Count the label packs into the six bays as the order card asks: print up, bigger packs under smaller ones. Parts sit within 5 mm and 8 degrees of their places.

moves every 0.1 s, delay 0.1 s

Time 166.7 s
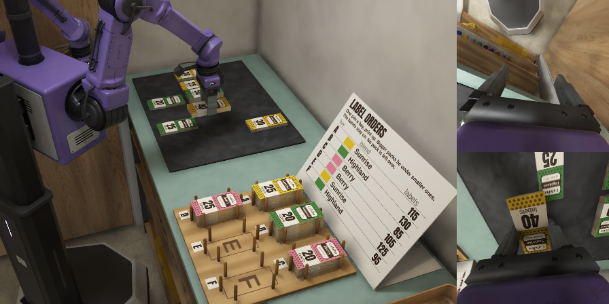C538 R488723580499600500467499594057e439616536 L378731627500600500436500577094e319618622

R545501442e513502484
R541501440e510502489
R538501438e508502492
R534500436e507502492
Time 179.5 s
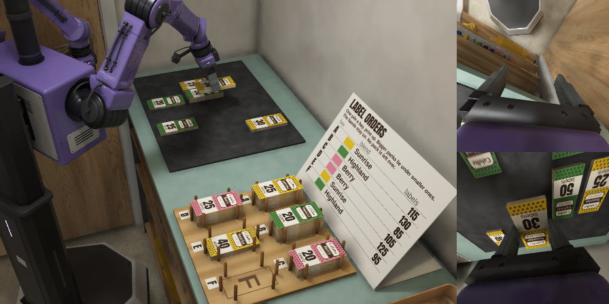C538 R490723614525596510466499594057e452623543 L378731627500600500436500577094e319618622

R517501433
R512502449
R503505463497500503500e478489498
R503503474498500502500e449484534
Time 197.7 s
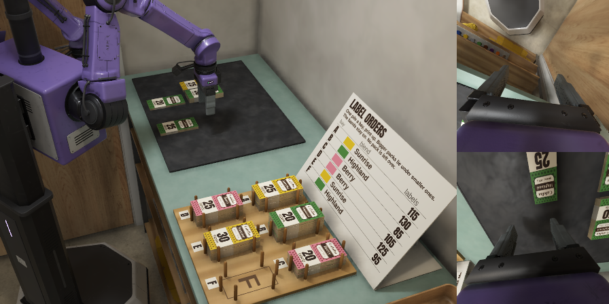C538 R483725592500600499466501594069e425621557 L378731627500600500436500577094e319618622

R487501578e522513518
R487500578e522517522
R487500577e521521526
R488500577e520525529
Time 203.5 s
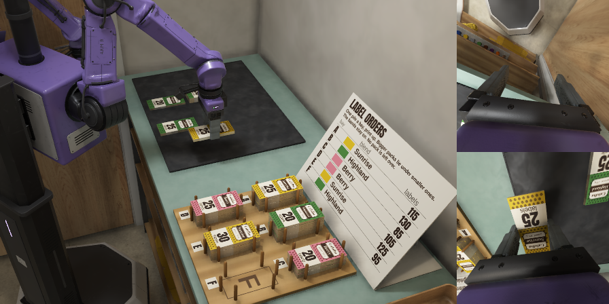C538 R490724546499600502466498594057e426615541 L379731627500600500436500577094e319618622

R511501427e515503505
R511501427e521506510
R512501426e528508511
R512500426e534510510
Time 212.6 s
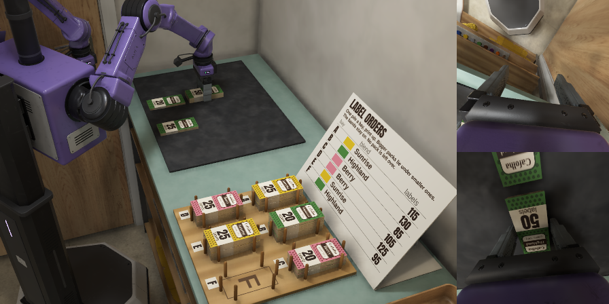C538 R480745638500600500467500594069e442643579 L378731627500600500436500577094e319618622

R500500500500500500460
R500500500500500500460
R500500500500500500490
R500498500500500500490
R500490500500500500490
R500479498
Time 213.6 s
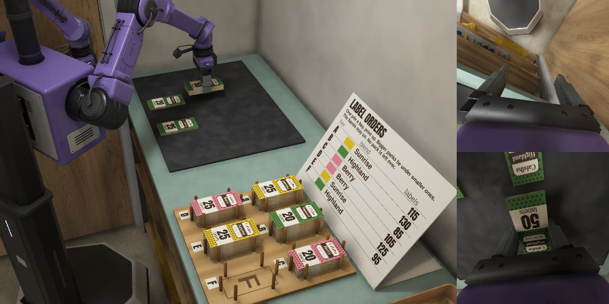C538 R480732633500600501467500594057e439635572 L378731627500600500436500577094e319618622

R511469436
R512480429
R512491425
R512497423
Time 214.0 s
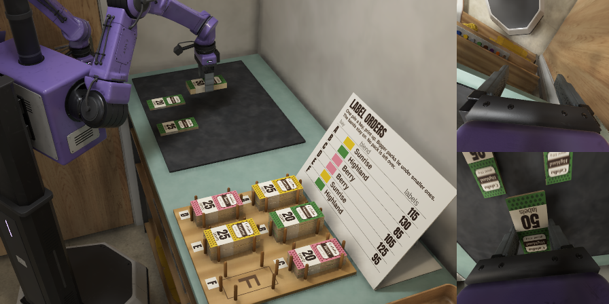C538 R484723613500600501467499594057e437624558 L378731627500600500436500577094e319618622

R512500423
R512500423
R512500423
R512500423e495487461
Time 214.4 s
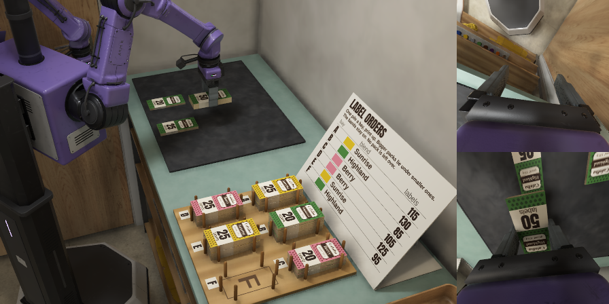C538 R487723592500600501467499594057e437619547 L378731627500600500436500577094e319618622

R512501423e485491478
R512501423e477494495
R512501423e476497506
R512500424e483498506
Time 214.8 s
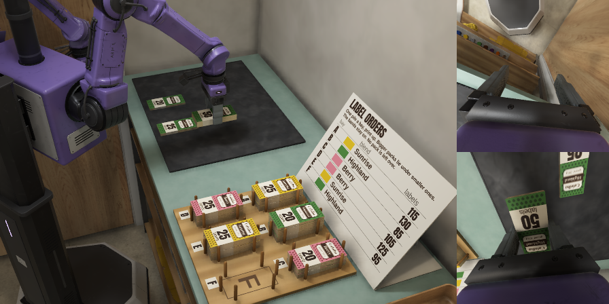C538 R492724564500600501467499594057e432615538 L378731627500600500436500577094e319618622

R512500423e493499502
R512500423e501499497
R513500422e507501499
R512500423e513503503
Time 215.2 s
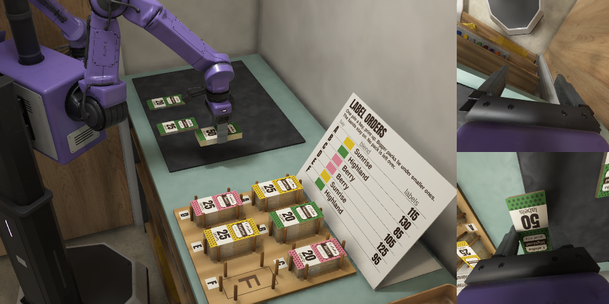C538 R495724543500600501467499594057e431615538 L378731627500600500436500577094e319618622

R512500423e519506508
R512500423e525508509
R513500423e532510507
R513500422e538512504
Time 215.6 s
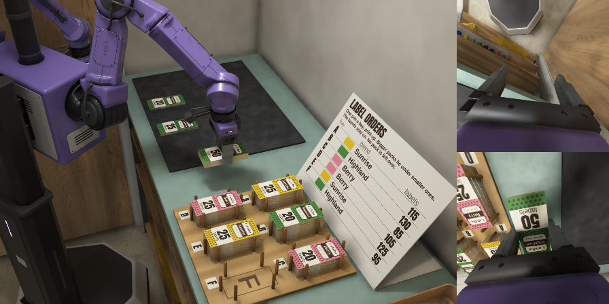C538 R499724516500600501467499594057e438616539 L378731627500600500436500577094e319618622

R513500422e543515501
R512500422e545518496
R512499422e544518484
R512499422e543519477
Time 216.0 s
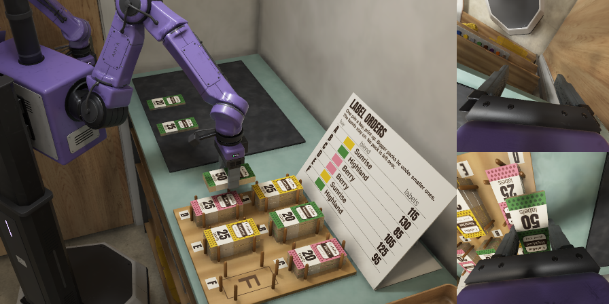C538 R503724495500600501467499594057e448620538 L378731627500600500436500577094e319618622

R512499422e539518466
R512500422e539521463
R512500422499500500500e536523459
R512500422e535528459
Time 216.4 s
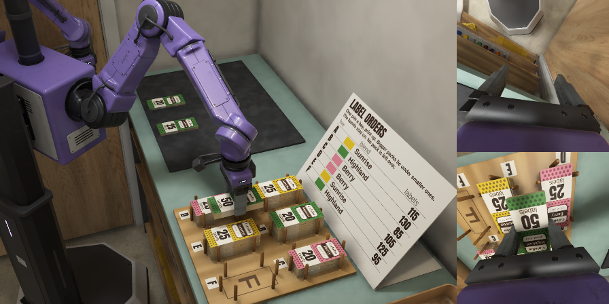C538 R507724468500600501467499594057e464627526 L378731627500600500436500577094e319618622

R512500423e532531456
R512501424e530535455
R511503428e526538456
R510505435e524540460
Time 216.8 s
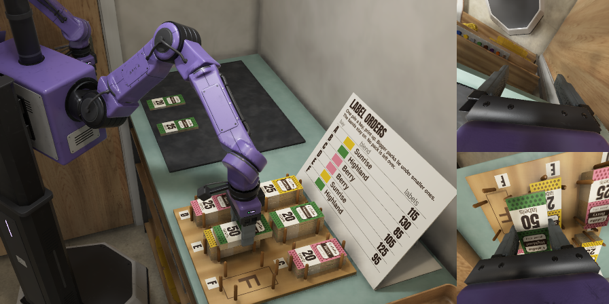C538 R511725444499600501467498594057e474638511 L378731627500600500436500577094e319618622

R508508450e517534468
R505508465e511525477
R503508480
R501505490
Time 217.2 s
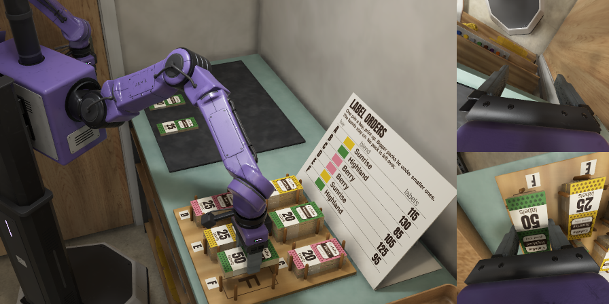C538 R513727431499600501467499594057e478646503 L379731627500600500436500577094e319618622

hold
hold
R500500500
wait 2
R501502501
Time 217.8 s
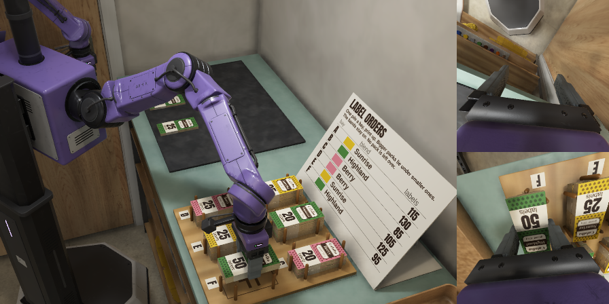C538 R513729429500600500467500594057e479648501 L378731627500600500436500577094e319618622

R502506502
R502515502
R501523501
R500530501
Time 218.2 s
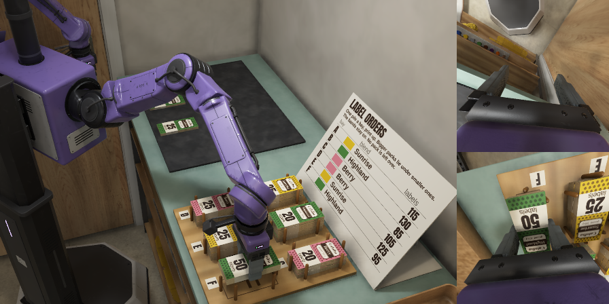C538 R514731430500600500467500594057e479648501 L378731627500600500436500577094e319618622

R500532500
R500527500
R500521500
R500512500
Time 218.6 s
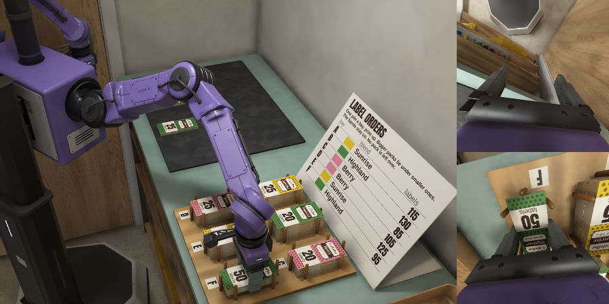C538 R514742430500600500467500594057e481653499 L379731627500600500436500577094e319618622

R500507500500500500512
hold
hold
hold
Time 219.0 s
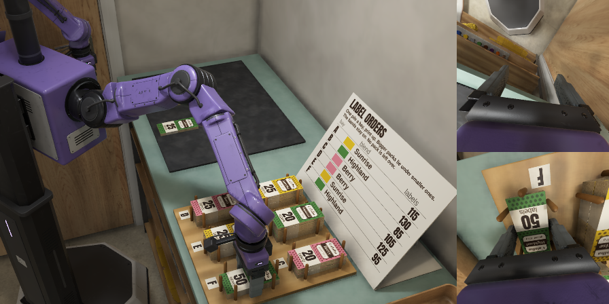C538 R514744430500600500467500594069e481654498 L378731627500600500436500577094e319618622

R500498501
R499491501
R499481500
R499467500
R498455501e494483510
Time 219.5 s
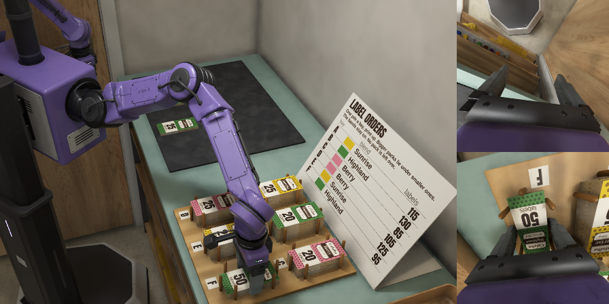C538 R514739430500600500467500594069e480651499 L378731627500600500436500577094e319618622

R494448506e492477516
R488447512e490473522
R479453521e487469529
R472460528e485468536
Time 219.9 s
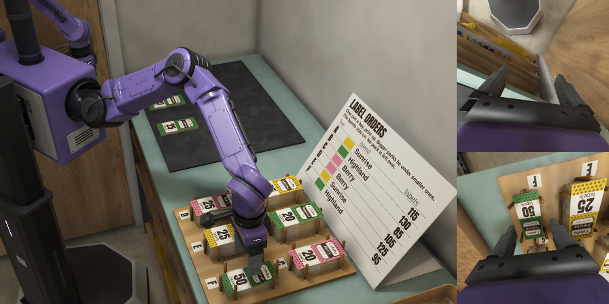C538 R511723433500600500467500594069e477643506 L378731627500600500436500577094e319617622

R465469534e483470541
R462476538e482472543
R461481539e481476543
R463484537e482480541
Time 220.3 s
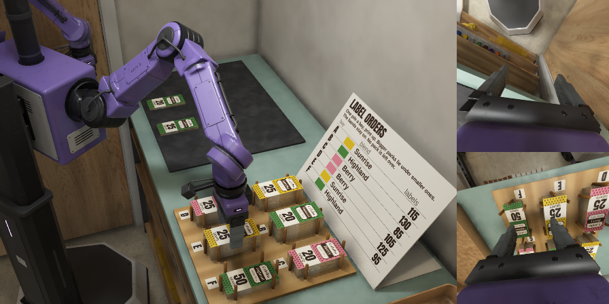C538 R500714444500600500467500594069e472634519 L378731627500600500436500577094e319618622

R469487530e484485533
R477491522e488490525
R487495513
R494498506
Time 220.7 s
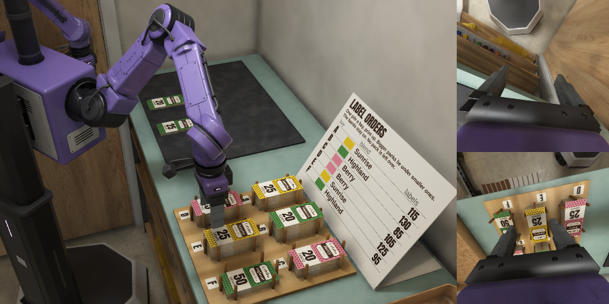C538 R492710452500600500467500594069e467630529 L378731627500600500436500577094e319618622

hold
hold
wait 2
R500501502
R502502504501501501500
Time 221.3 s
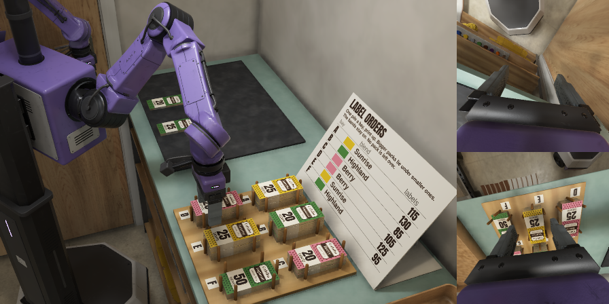C538 R491710453500600500467500594069e467630529 L378731627500600500436500577094e319618622

R504504509502502502500e499499501
R506506514503504504500e498498500
R508508520503505505500e496497501
R511509525503507507500e495497501
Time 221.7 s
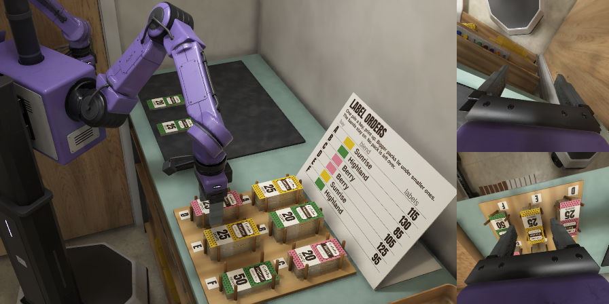C538 R492711455498600502468498595069e467630529 L378731627500600500436500577094e319618622

R513510531503508508500e495496501
R515511536503509510500e494495501
R515510540502510511500e493495501
R516509544500511512500e492494501
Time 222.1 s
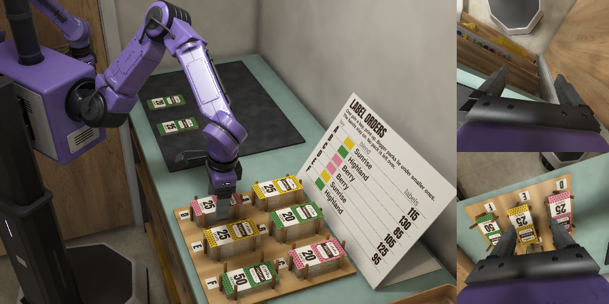C538 R497715465488599506478491597069e465628530 L378731627500600500436500577094e319618622

R518507548498511512500e491494501
R519505552495511512500e491493502
R520503557492510512500e490493502
R521501563489509511500e490493503
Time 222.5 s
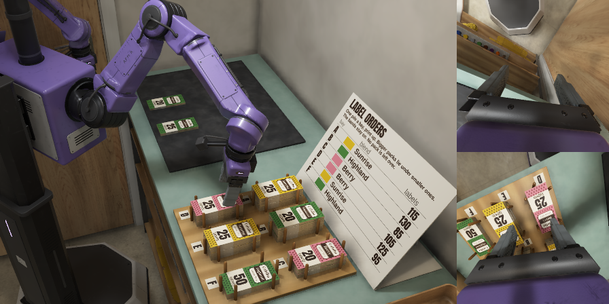C538 R502717481476597506491492599069e462626531 L378731627500600500436500577094e319618622

R523500571487507509500e490494503
R524500581486504506500e492495504
R522501590487499504500e495497504
R518501598490494501500e497499504
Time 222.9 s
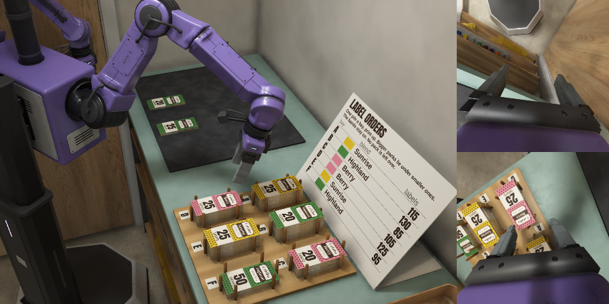C538 R510717504466594494498506600069e459624533 L378731627500600500436500577094e319618622

R511501603493490500500e500501504
R504500607496488498500e501502504
R496496608498487496500e502502504
R489492608500487494500e502502504
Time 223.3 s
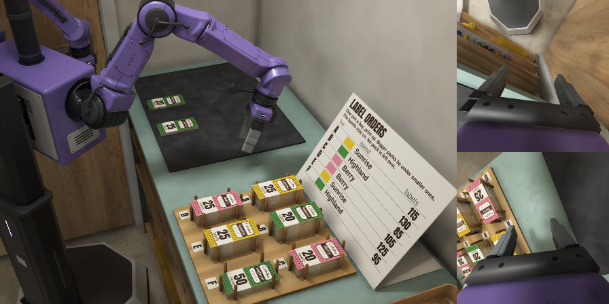C538 R513718536467593481488515598069e460625535 L378731627500600500436500577094e319618622

R482486605502488493500e501501503
R476480601504489492500e501501502
R471475595505491491500e500500502
R467471588507492491500e500500501
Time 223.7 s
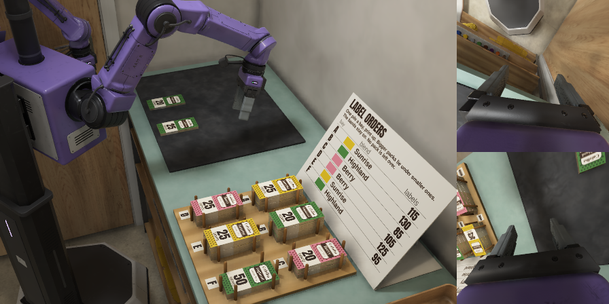C538 R508713570477595478476516596069e460625536 L378731627500600500436500577094e319618622

R465468581508493491500e499500501
R463466573509494491500e499500500
R463465565510495492500e499500499
R463465556510496493500e500499499
